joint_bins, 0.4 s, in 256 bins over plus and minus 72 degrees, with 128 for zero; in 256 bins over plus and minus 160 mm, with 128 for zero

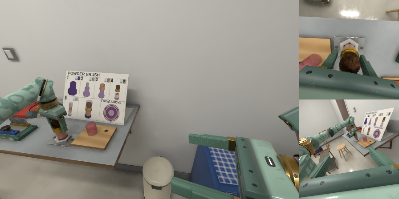R joints 55 32 -33 144 -122 69 -4, 343 13 1141, 12 97 -21, 98 -15 -14, 110. L joints 75 70 -56 64 -142 118 131, 483 600 928, -2 0 -100, 0 100 0, 62. Torso joints 278. Base. Camera 177 30 1341, 83 29 -48, 33 -94 0

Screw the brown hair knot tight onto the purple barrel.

128 128 128 128 128 128 128 255 130 129 124 128 132 126 97 89 128 128 128 128
